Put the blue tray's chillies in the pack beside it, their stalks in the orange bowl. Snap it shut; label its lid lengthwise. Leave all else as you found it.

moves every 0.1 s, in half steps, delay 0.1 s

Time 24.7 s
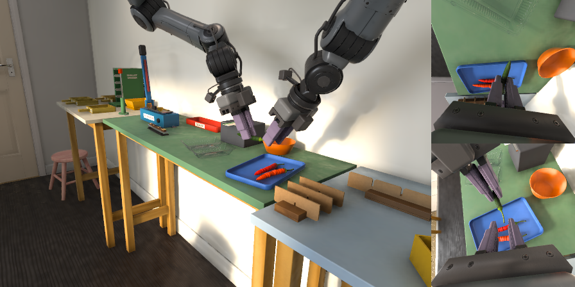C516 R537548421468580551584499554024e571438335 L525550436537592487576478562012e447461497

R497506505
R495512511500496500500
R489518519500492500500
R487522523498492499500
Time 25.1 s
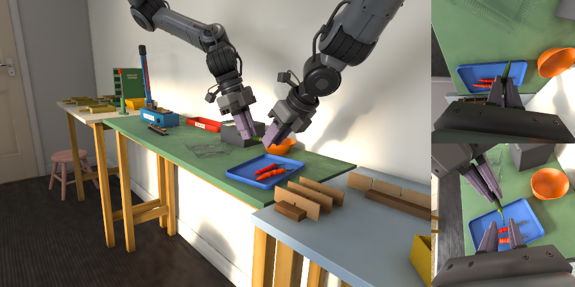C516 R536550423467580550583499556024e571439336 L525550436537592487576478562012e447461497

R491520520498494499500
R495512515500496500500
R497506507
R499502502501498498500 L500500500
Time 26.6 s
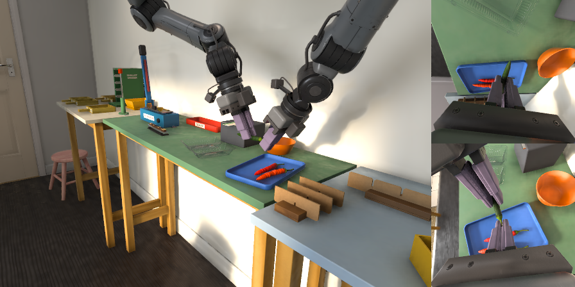C516 R534554427466581548580498560002e570442343 L525550436537592487576478562012e447461497

R521498484497504501500 L484502519499492502500
R527496508496514498500e505492504 L478504523496480503500
R525494545493526497500 L479506521493470501500
R524492567491534496500 L478508523493464501500
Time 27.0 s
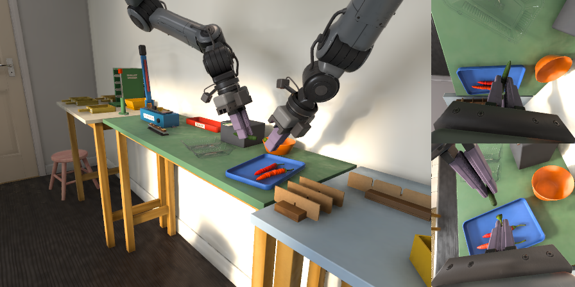C516 R538554426468581549583499555002e570441342 L522550439537592489571480568012e444461499

R524492571489536495500 L476506522492462503500e470506503
R526492570489536495500 L477506520492464503500
R527490573489538495500 L479506521490464502500
R525490569489538495500 L477508520490462502500
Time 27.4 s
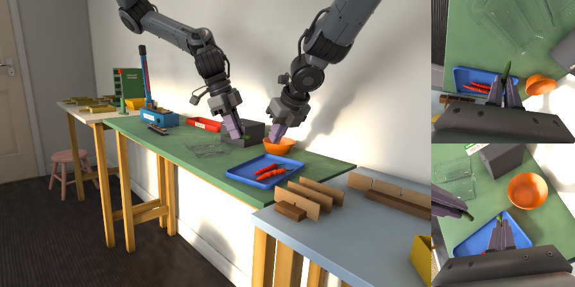C516 R544552444486587548596500528002e568443355 L517552445538592494547486587012e434464499

R523492568491536496500 L478506518492462503500
R525498568489536495500 L480506519492464503500
R525508563489534495500 L480506519492464503500
R514530544493524497500 L476506522492462503500
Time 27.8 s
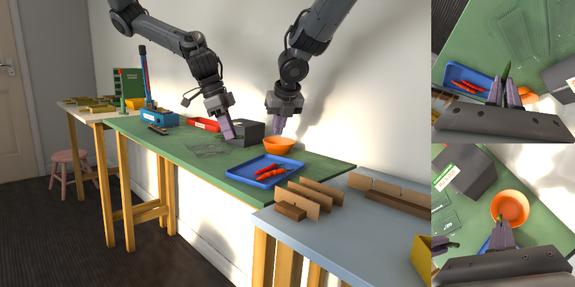C516 R549551457500590544600498503002e564445366 L513553448538593498523493597012e429465499

R507550523496514498500 L475506519492462503500e473504500
R503558508 L476508517492464503500
R502554501 L480506519491464500500
R500534500 L477510520490464502500
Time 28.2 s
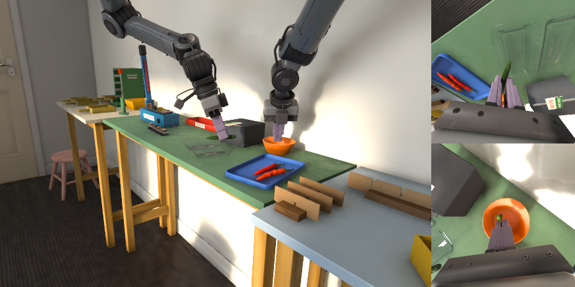C516 R551560464507592540600497491002e555451376 L507555453535594503494499600012e423467498

R498516499 L477514520492464503500
R503506499 L481524517495468502500
L485536513495474502500
L489544508496486500500
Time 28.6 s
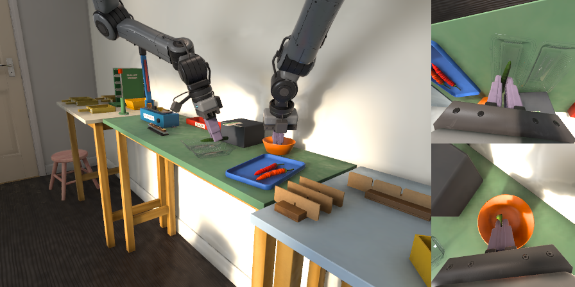C516 R551565464507591540600497491002e553454377 L503558457533594506468505594012e417469497

L496542503498496499500e508506493
L500528500
L503510499
L500502500
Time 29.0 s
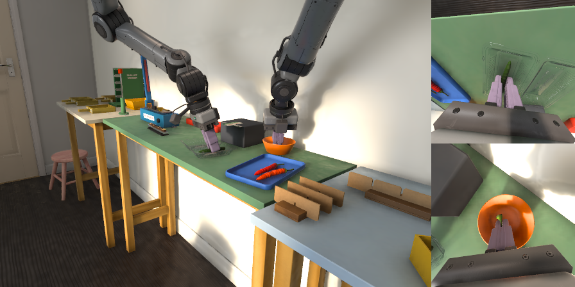C516 R551565464507591540600497491002e553454377 L501567458532594507461507592012e417470495

hold
hold
hold
R500500500500500500513 L500500500500500500508
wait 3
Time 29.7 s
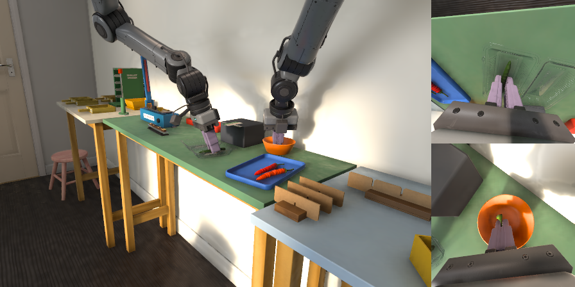C516 R551565464507591540600497491002e553454377 L501567458532594507461507592012e417470495

hold
hold
hold
hold
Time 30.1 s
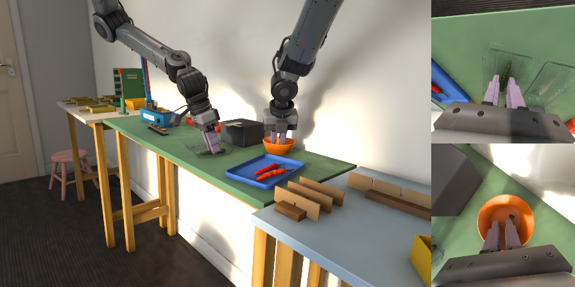C516 R551565464507591540600497491015e553454377 L501567458532594507461507592020e417470495

R500482500500500500509 L500490500
R500462500 L500478500
R503440493501498498500 L503462499
R503428479502494501500 L508450493500498500500
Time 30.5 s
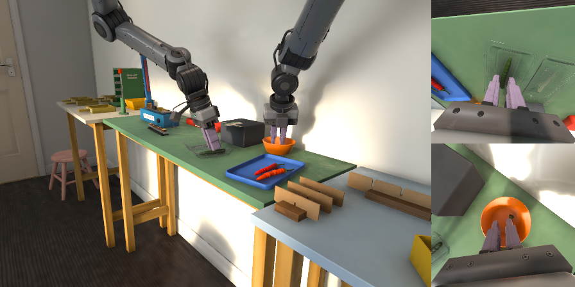C516 R551559464507591540600496491023e555452376 L501563458532594507461507592020e417470495

R511448445505484503500 L523460475502494501500
R517476413507476503500 L539476456502490501500e541526471
R520492392509470504500 L550490442502486501500e554534457
R519494396512468503500 L554496444504484502500e557536445
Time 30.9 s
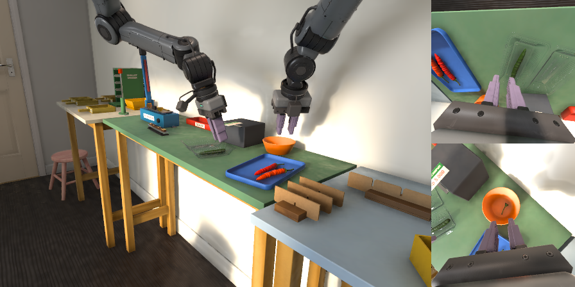C516 R554549450500590545600498505024e566444361 L507556451532594509456506590020e420472493

R517494399511470505500 L552500443504484502500e555534440
R516494397509470504500 L552500443504486502500e555528440
R517494395509470504500 L552500443502486501500e556524438
R518494398511470505500 L554498444502484501500e558518439
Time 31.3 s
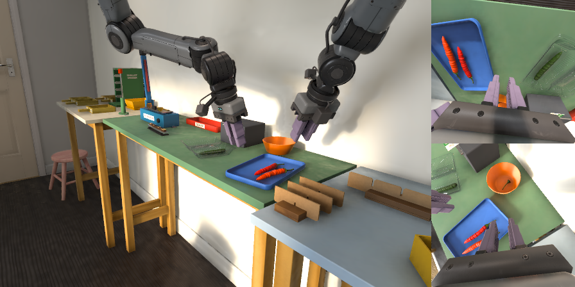C516 R558548426486586550596499528024e572438339 L519556439529595515446503584020e432479480

R517494399511470505500 L553498445504486502500
R517494404510472503500 L553498445504486502500
R516494425508480502500 L546500449502486501500
R508498451504486502500 L541500455502488501500
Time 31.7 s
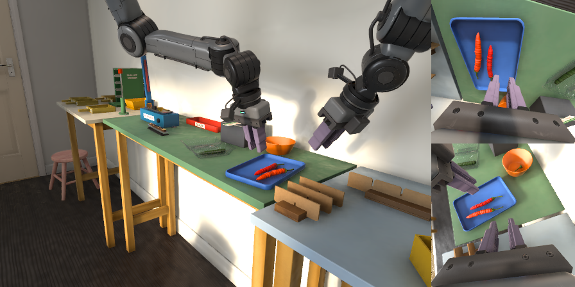C516 R562546403472581552587498549024e572431319 L532556425525595520435501576020e448482463

R501500479502492501500 L530500470502492501500
R501500494 L518498482
L506500492500498500500
hold
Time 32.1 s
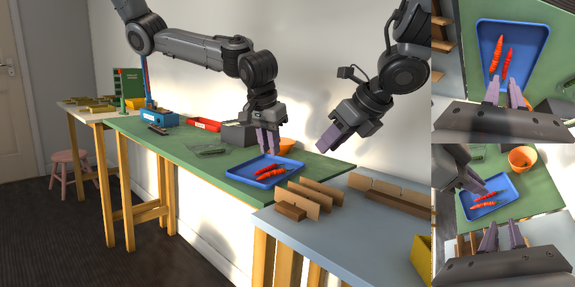C516 R563546400470580552585498552024e571430318 L537555420524595522432500574020e453482458

hold
hold
L498512504501500498506
L497524507
L496538509
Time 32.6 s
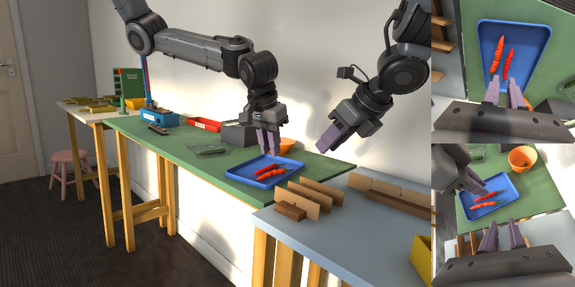C516 R563546400470580552585498552024e571430318 L537557420524594522432500573020e454482458

L496548509500498500500
L497542505
L497528501
L500514500
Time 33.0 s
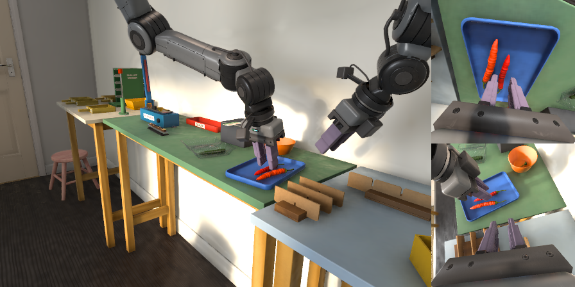C516 R562546400470580552585498552024e571430318 L536566422524594523431500573026e455481458

L500504500
hold
hold
L500500500500500500497
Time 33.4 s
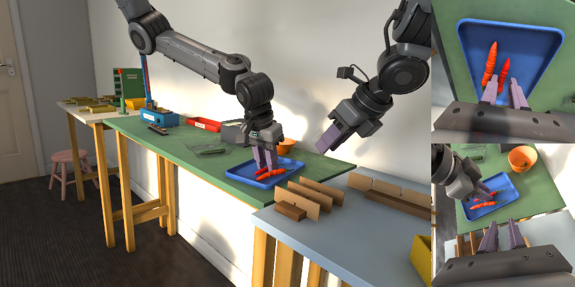C516 R562546400470580552585498552024e571430318 L536568422524594523431500573026e455481457

L500500500500500500496
hold
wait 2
L500500500500500500497
hold
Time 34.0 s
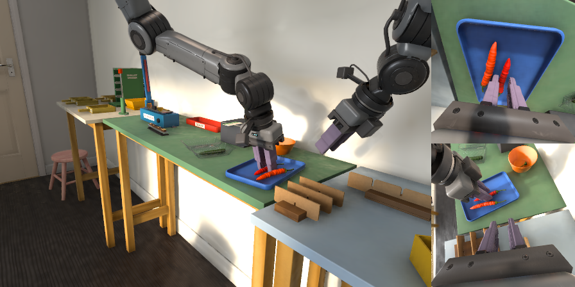C516 R562546400470580552585498552024e571430318 L536568422524594523431500573019e455481457

L500500500500500500497
hold
L500500500500500500497
hold
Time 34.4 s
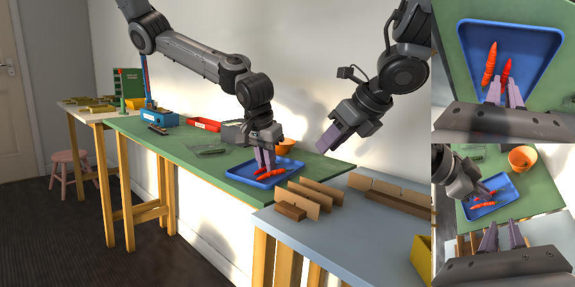C516 R562546400470580552585498552024e571430318 L536568422524594523431500573014e455481457

hold
L500500500500500500497
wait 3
R497500501 L500482500501502498500e502496510
R496500503 L499466502503506499500
R495500506 L497464510504518500500
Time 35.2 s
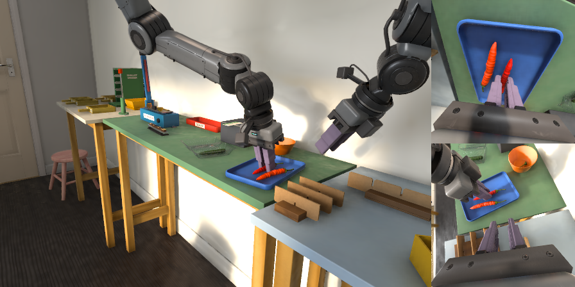C516 R562546400470580552585498552024e571430318 L536566422525594523432500573013e456480458

R492502507 L494468513504528500500
R486502511 L494476513504534500500
R485502513 L492484512504538500500
R482502514 L492490512506538501500
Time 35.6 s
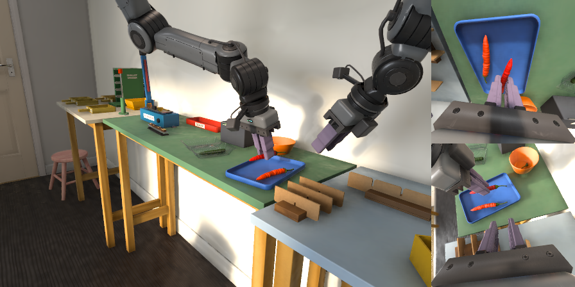C516 R560546402470580552585498552024e571431319 L535559424529593521447498585013e453479465

R479502516 L492492512506536501500
R477502520499500502500 L493492510504536500500
R474502521 L492492512504536500500e507476541
R474502523500502500500 L494492513506536501500
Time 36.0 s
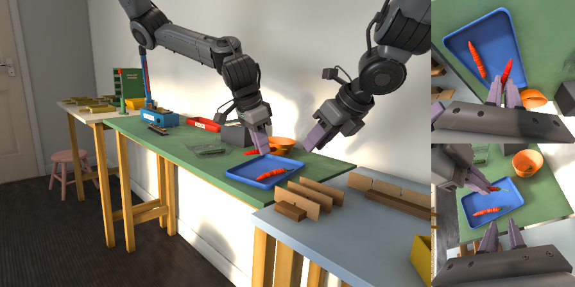C516 R556547405470580551585499552024e571432321 L533557426535593515474494596013e453476474

R474502521 L495492511506538501500
R473502520 L491494509504538500500
R472502522 L490494511504536500500
R474502523e501506521 L492492512504536500500
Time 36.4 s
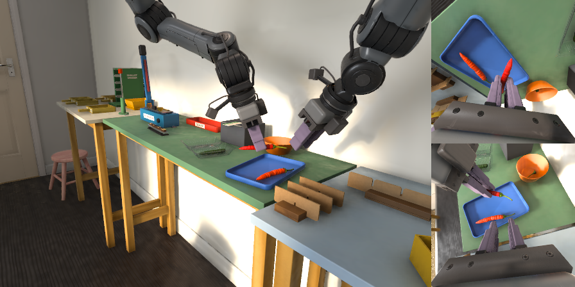C516 R550547410470580552586499551024e571434324 L531555429538592509503489599013e454470482

R474502521e501506521 L493492510504538500500
R476502522e500508518 L493492510506538501500
R475504519e499510517 L491492509506536501500
R475502519 L491494509504536500500
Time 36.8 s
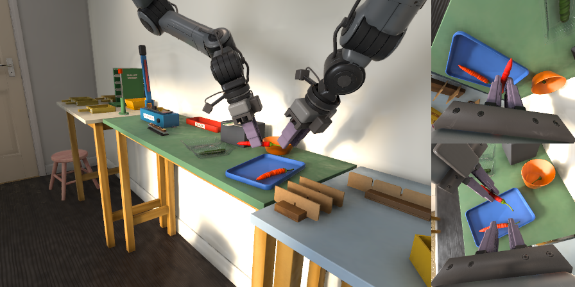C516 R544548415470580552586499551024e572436328 L530553431540592502531485594013e455464489

R478502518 L490494511504538500500
R480502515 L489492513504538500500e507468528
R483502512499502502500 L492490512505536498500e508468526
R489502510 L490492511505536498500e505472522
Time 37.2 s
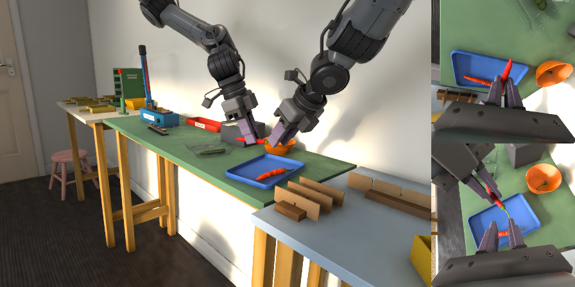C516 R539548419470580552586499551024e571438332 L527552434539592494556482581013e456458495

R490500506 L490494511504534500500
R493500505 L492494507504526502500
R496500505 L496496505502516501500
hold
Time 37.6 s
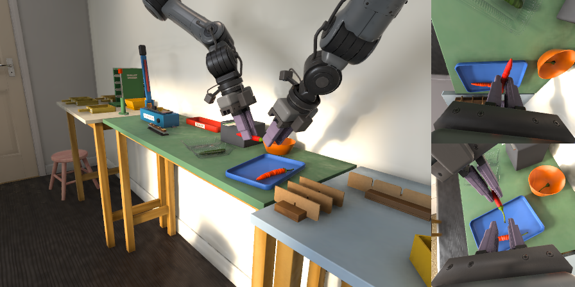C516 R537549421470580552586500551024e571439333 L525550436537592487574479564013e457452499

hold
L500500500500500500500
hold
R499500502
R497506505500498500500
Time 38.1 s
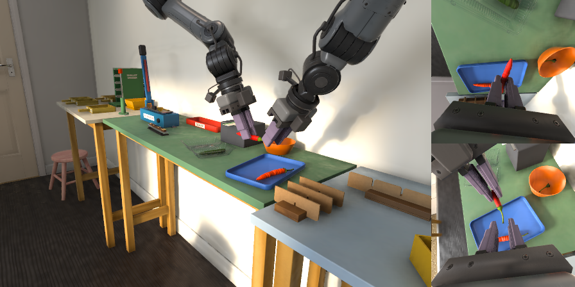C516 R536549421470580552586500551024e571439333 L525550436537592487576478561013e457452500

R495510511
R491516520501496498500
R489522523501494498500
R490518522
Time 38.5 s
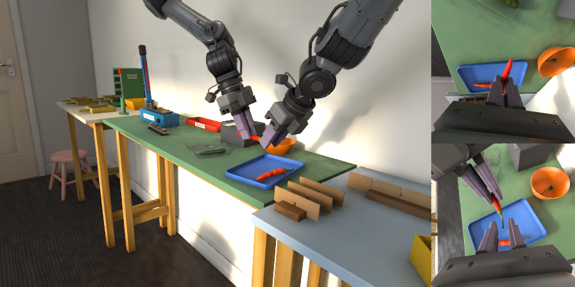C516 R535552424469580551585499553024e570441336 L525550436537592487576478561013e457452500

R493512514501498498500
R497506505
R499502502500500500500
R500500500
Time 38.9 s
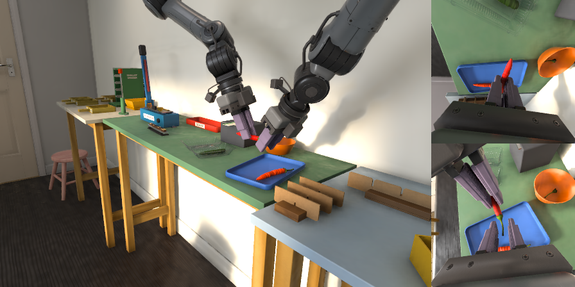C516 R533554427469580551584498554024e569444340 L525550436537592487576478561013e457452500

hold
R500500500500500500476
hold
R500500500
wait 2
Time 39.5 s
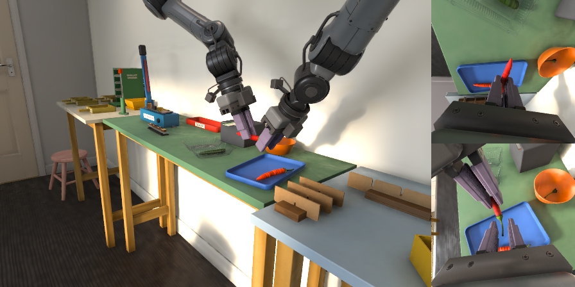C516 R533554427469580551584498554017e569444341 L525550436537592487576478561013e457452500

hold
L500500500
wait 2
R510500489 L493500510500498500500
R520500485498502499500 L484500519497492501500
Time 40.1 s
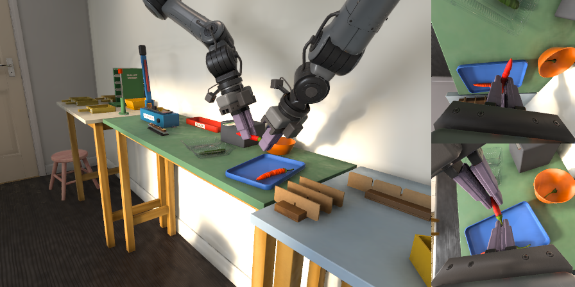C516 R533554427468580551584499554002e569444340 L525550436537592486576478561013e456451500

R532496513495514497500 L478502523494480504500
R533492551493526497500 L478502523491472505500
R534490572491534496500 L479504525488468506500
R535490579488536497500 L477504525487464505500
